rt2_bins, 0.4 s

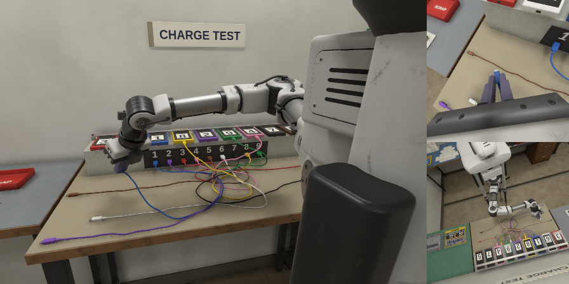R 751 277 103, 51 28 -81, 47 -88 0, 11. Base. Camera 54 271 410, 87 -36 -33, -38 -92 0

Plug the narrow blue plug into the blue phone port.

0 175 77 137 126 128 45 255 128 128 128
